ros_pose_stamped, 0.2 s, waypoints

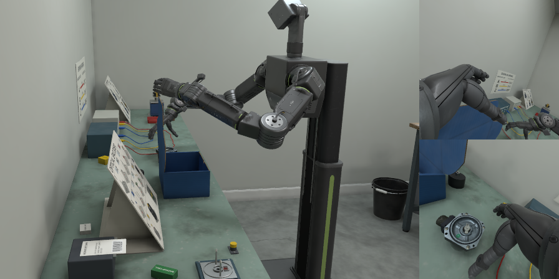R 568 -284 107, -7 28 -96, 95 32 3, 81, tips 13 -26 94, 18 104 95, 3 104 96, -10 105 92, -24 101 75. L 572 64 404, -4 -96 -29, -90 16 -41, 81, tips 13 10 103, 18 -89 104, 3 -89 105, -11 -90 102, -24 -88 86. Base. Camera 718 1725 655, -17 -95 -26, -98 18 2
right_pose: {position: {x: 0.5683, y: -0.2841, z: 0.1068}, orientation: {x: -0.573, y: -0.806, z: -0.098, w: 0.110}}
right_gripper: {position: 0.0806}
right_thumb: {thumb_x: 0.0126, thumb_y: -0.0257, thumb_z: 0.0940}
right_index: {index_x: 0.0176, index_y: 0.1040, index_z: 0.0948}
right_middle: {middle_x: 0.0033, middle_y: 0.1044, middle_z: 0.0958}
right_ring: {ring_x: -0.0104, ring_y: 0.1053, ring_z: 0.0921}
right_little: {little_x: -0.0244, little_y: 0.1010, little_z: 0.0749}
left_pose: {position: {x: 0.5724, y: 0.0635, z: 0.4044}, orientation: {x: 0.416, y: -0.687, z: 0.496, w: 0.330}}
left_gripper: {position: 0.0806}
left_thumb: {thumb_x: 0.0126, thumb_y: 0.0103, thumb_z: 0.1033}
left_index: {index_x: 0.0178, index_y: -0.0890, index_z: 0.1043}
left_middle: {middle_x: 0.0033, middle_y: -0.0895, middle_z: 0.1053}
left_ring: {ring_x: -0.0106, ring_y: -0.0901, ring_z: 0.1021}
left_little: {little_x: -0.0236, little_y: -0.0879, little_z: 0.0857}
base: {forward: 0.0000, left: 0.0000, turn_left: 0.000}

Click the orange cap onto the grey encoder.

right_pose: {position: {x: 0.5645, y: -0.2683, z: 0.0979}, orientation: {x: -0.574, y: -0.806, z: -0.098, w: 0.110}}
right_thumb: {thumb_x: 0.0125, thumb_y: -0.0261, thumb_z: 0.0946}
right_index: {index_x: 0.0176, index_y: 0.1037, index_z: 0.0943}
right_middle: {middle_x: 0.0031, middle_y: 0.1042, middle_z: 0.0955}
right_ring: {ring_x: -0.0104, ring_y: 0.1050, ring_z: 0.0927}
right_little: {little_x: -0.0240, little_y: 0.1009, little_z: 0.0746}
left_pose: {position: {x: 0.5726, y: 0.0634, z: 0.4043}, orientation: {x: 0.416, y: -0.687, z: 0.496, w: 0.331}}
base: {forward: -0.0001, left: 0.0001, turn_left: 0.000}
